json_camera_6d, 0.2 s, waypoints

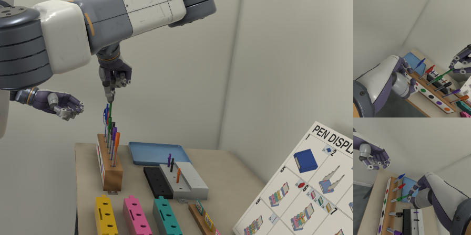R -180 -56 1261, -1 95 31, 15 -30 94, 0, tips 16 38 123, 16 55 125, 7 44 66, -10 42 58, -22 41 53. L -297 -10 1359, 72 55 -43, -57 12 -81, 7, tips 18 -31 106, 18 -63 108, 6 -44 74, -10 -41 66, -22 -39 60. Camera 1245, 13 -96 -23
{"right": {"position": [-0.180, -0.056, 1.261], "rotation": [-0.988, -0.053, 0.144, 0.154, -0.303, 0.940], "gripper": 0.000, "thumb": [0.016, 0.038, 0.123], "index": [0.016, 0.055, 0.125], "middle": [0.007, 0.044, 0.066], "ring": [-0.010, 0.042, 0.058], "little": [-0.022, 0.041, 0.053]}, "left": {"position": [-0.297, -0.010, 1.359], "rotation": [0.396, -0.828, -0.398, -0.573, 0.117, -0.811], "gripper": 0.007, "thumb": [0.018, -0.031, 0.106], "index": [0.018, -0.063, 0.108], "middle": [0.006, -0.044, 0.074], "ring": [-0.010, -0.041, 0.066], "little": [-0.022, -0.039, 0.060]}}

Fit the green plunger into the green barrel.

{"right": {"position": [-0.179, -0.056, 1.261], "rotation": [-0.989, -0.052, 0.137, 0.146, -0.305, 0.941], "gripper": 0.000, "thumb": [0.016, 0.042, 0.122], "index": [0.017, 0.051, 0.123], "middle": [0.006, 0.044, 0.066], "ring": [-0.010, 0.041, 0.059], "little": [-0.021, 0.041, 0.053]}, "left": {"position": [-0.297, -0.010, 1.359], "rotation": [0.396, -0.827, -0.398, -0.573, 0.117, -0.812], "gripper": 0.007, "thumb": [0.018, -0.031, 0.107], "index": [0.018, -0.063, 0.108], "middle": [0.006, -0.044, 0.074], "ring": [-0.010, -0.041, 0.066], "little": [-0.021, -0.039, 0.060]}}
